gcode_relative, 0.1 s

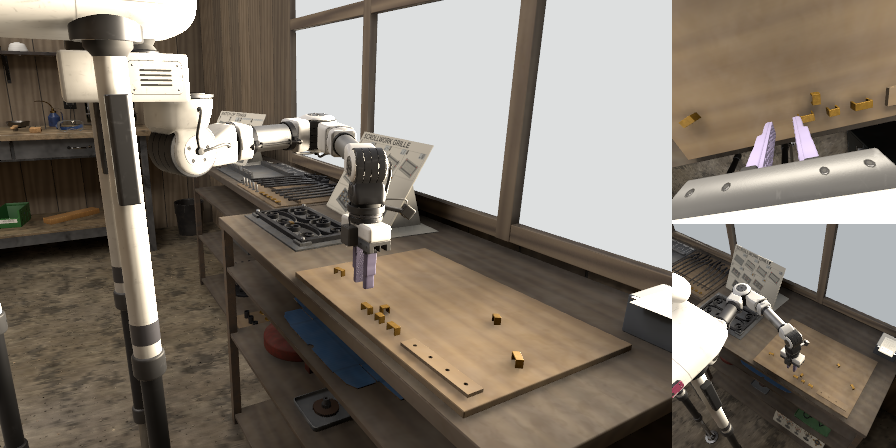R 512 -262 65, 0 0 -100, -3 -100 0, 26. Base. Camera 34 -1001 434, 47 84 -28, 87 -49 1

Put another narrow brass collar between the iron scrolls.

G91 G1 X-3.7 Y-18.6 Z-0.8 A0.3 B0.1 C-0.5 S25.8
